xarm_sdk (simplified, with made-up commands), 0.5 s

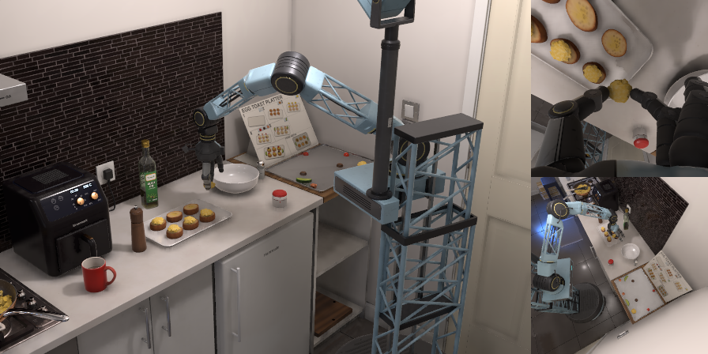R 600 541 142, 0 0 -100, 82 -57 0, 35, tips 0 -30 176, 30 111 168, 0 29 178, -30 111 167. Camera -1778 1578 1354, 80 -43 -42, -48 -88 0
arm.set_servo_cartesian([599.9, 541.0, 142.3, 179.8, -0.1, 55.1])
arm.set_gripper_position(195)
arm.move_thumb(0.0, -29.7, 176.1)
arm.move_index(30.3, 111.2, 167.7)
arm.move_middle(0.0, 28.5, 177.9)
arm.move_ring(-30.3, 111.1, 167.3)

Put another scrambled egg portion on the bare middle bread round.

arm.set_servo_cartesian([599.5, 658.0, 103.7, 179.7, -0.5, 61.5])
arm.set_gripper_position(114)
arm.move_thumb(0.0, -26.2, 174.5)
arm.move_index(30.3, 110.9, 167.9)
arm.move_middle(0.0, 23.3, 176.5)
arm.move_ring(-30.3, 110.8, 167.5)
